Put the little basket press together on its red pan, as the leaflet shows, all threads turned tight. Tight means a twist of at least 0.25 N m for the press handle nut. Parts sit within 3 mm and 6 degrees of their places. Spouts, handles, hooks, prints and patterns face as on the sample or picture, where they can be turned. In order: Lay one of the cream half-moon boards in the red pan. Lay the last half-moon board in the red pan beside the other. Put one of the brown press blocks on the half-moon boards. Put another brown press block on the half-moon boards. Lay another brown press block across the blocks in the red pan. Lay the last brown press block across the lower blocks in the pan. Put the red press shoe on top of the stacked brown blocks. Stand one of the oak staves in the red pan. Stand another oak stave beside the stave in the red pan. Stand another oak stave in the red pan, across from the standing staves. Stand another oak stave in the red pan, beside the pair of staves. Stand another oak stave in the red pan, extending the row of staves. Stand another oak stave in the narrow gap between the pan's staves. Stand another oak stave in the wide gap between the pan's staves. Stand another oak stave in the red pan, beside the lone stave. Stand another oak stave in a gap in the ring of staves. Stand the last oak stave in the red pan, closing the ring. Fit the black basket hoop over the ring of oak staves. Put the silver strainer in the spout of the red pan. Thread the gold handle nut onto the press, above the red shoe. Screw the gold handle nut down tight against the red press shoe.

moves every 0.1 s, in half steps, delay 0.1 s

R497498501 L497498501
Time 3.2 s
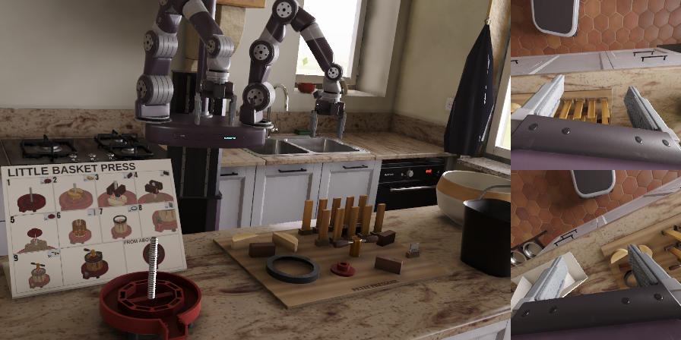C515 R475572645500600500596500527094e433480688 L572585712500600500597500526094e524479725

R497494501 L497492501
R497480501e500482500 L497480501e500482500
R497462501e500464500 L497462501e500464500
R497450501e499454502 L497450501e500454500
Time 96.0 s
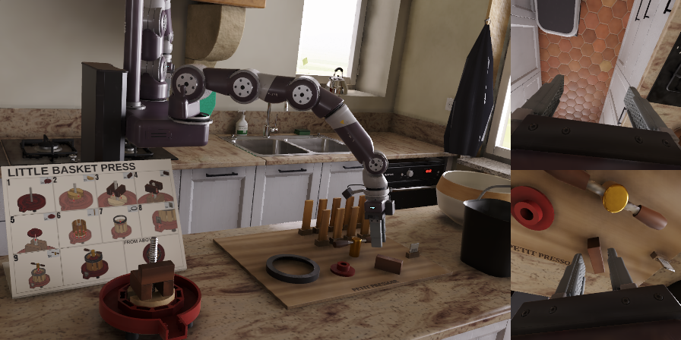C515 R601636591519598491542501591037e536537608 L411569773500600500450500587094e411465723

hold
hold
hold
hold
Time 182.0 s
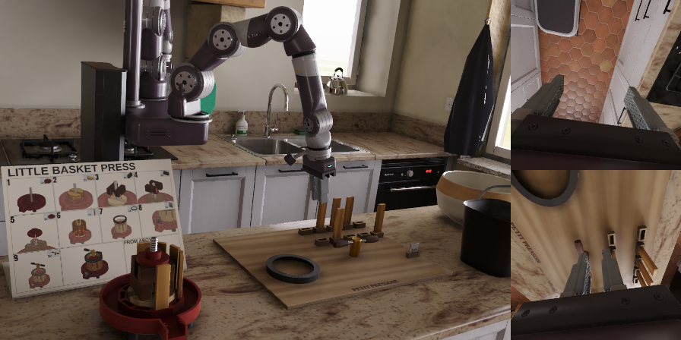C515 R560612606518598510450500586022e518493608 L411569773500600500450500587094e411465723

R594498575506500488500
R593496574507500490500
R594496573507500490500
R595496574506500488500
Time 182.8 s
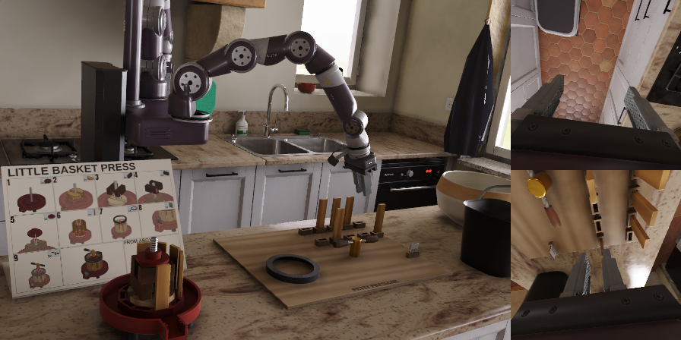C515 R598612637531594517450500587022e531507625 L411569774500600500450500587094e411465723

R569506554
R545514534503502493500
R522514516
hold
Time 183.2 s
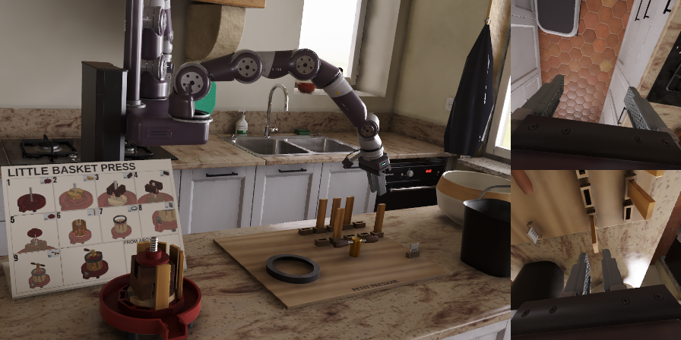C515 R611614647534592519451500587022e535519631 L411569774500600500450500587094e411465723

hold
hold
hold
hold
hold
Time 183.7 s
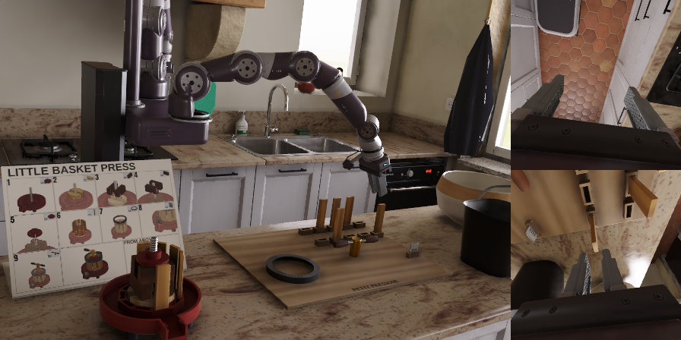C515 R611615647535592520451500587022e535520631 L411569773500600500450500587094e410465723

R498498497
hold
hold
hold
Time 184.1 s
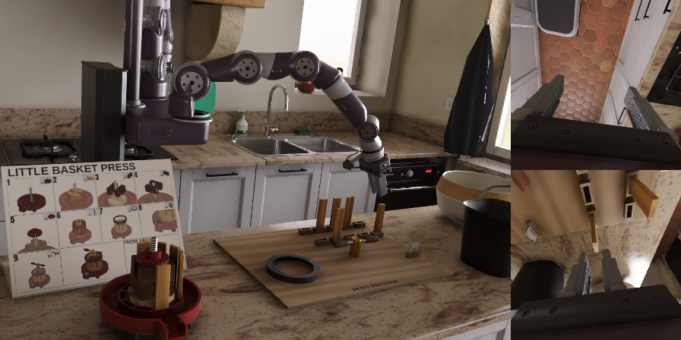C515 R611615647535592520451500587022e535520631 L411569774500600500450500587094e410465723

R502514503
R509532506
R513542508502502499500
R513540508
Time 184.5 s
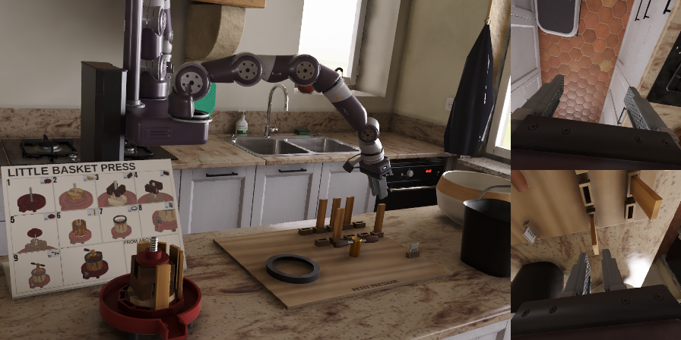C515 R612618648535592520451500587022e536524632 L411569774500600500450500587094e411465723

R510532507
R508522504499500498500
hold
R497502500
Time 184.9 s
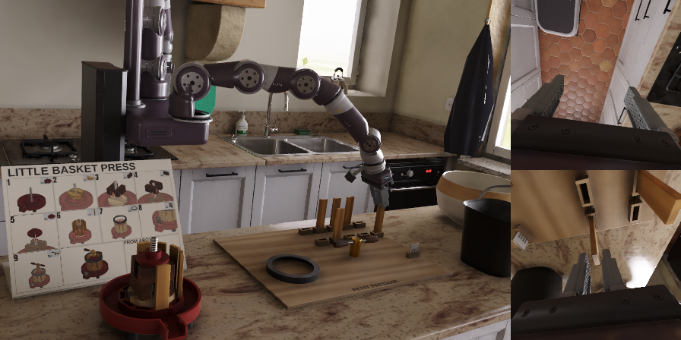C515 R615625649536591520452500587022e537533632 L411569774500600500450500587094e410465723

hold
hold
hold
R499498498500500500478
hold
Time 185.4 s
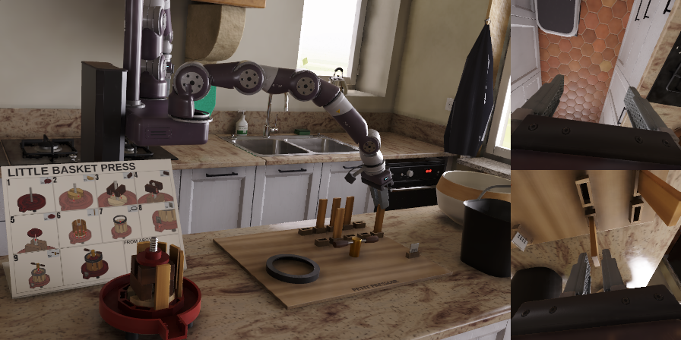C515 R615626649536591519452500587022e537533633 L411569774500600500450500587094e411465723

R497498500
hold
R497486500
R497468500
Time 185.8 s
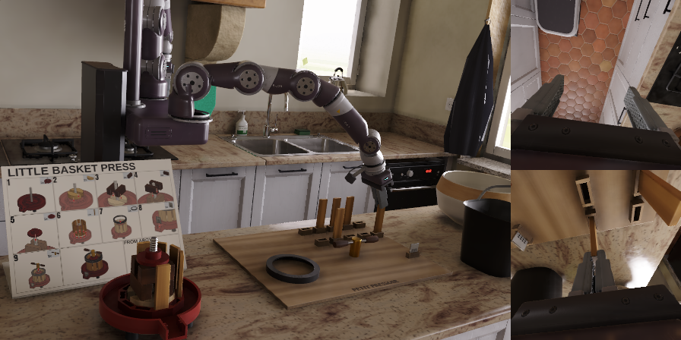C515 R615626649536591519452500587008e537534632 L411569774500600500450500587094e411465723

R499442498
R496424495500502500500
R494416475501508502500
R488424439500516503500
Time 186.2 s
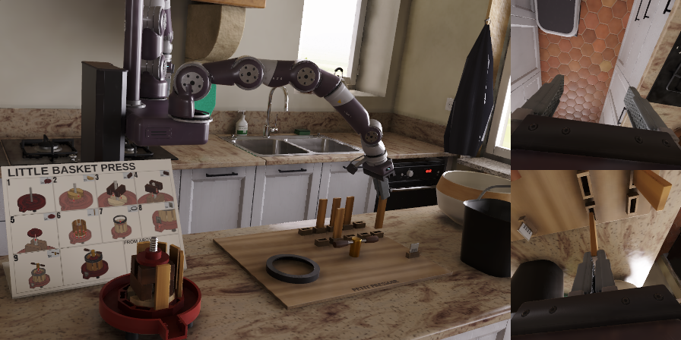C515 R615616649536591519452501588008e536525632 L411569774500600500450500587094e411465723

R486446409500524503500
R484472388500532503500
R482492380499534506500
R479500379498534504500
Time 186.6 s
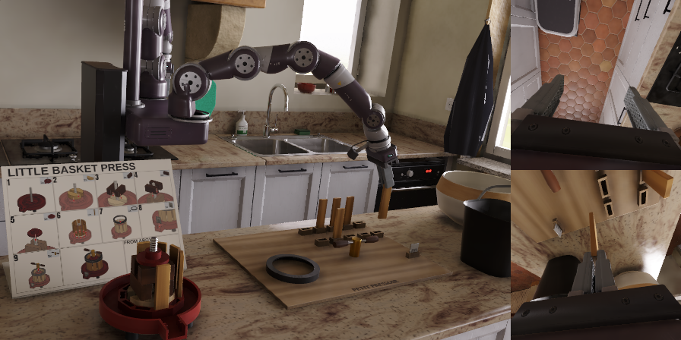C515 R613604632538592514467500594008e533513625 L411569774500600500450500587094e410465723

R477502379500536503500
R472502382498536501500
R467500383498536501500
R463500384498536501500
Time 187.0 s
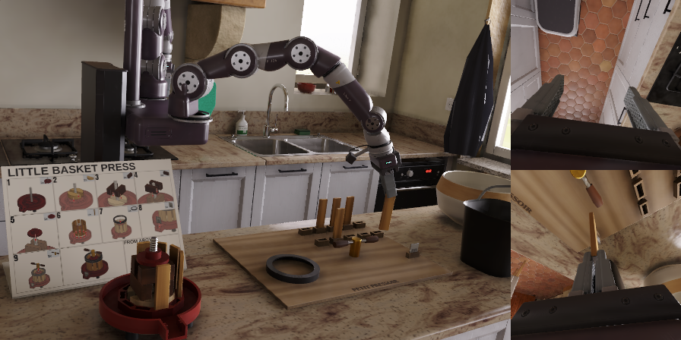C515 R609605608538592504491499600008e531510614 L411569773500600500450500587094e411465723

R460500383500536503500
R457500386498536501500
R450502390498536501500
R444502392498536501500
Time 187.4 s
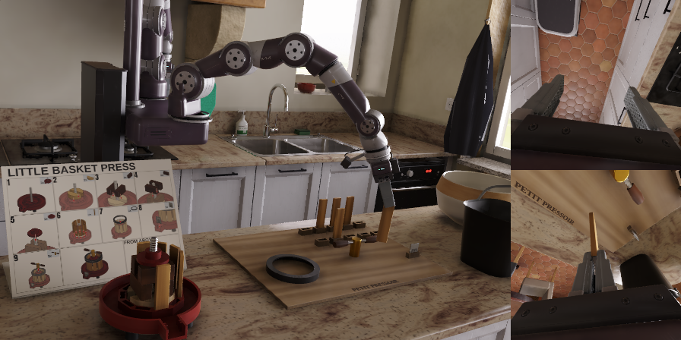C515 R601605584537593495516499599008e528508603 L411569773500600500450500587094e411465723

R441500394498536501500
R435500396498536501500
R430500400500536500500
R427500402500538500500
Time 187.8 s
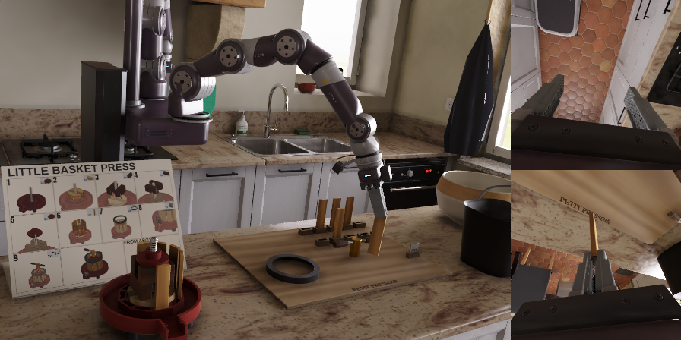C515 R590606562534593486540500591008e523507593 L411569773500600500450500587094e411465723

R422500406500538503500
R420502410500538503500
R417500412498536501500
R413500417498536501500
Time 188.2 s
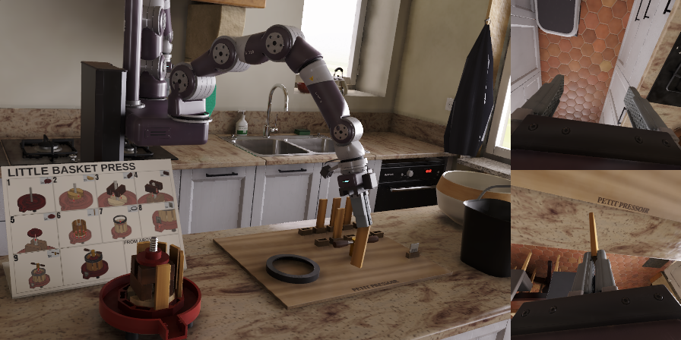C515 R575607542528593478563499578008e517505584 L411569773500600500450500587094e411465723

R409500422498538501500
R406502427498538501500
R404500431498538501500
R402500435498538501500
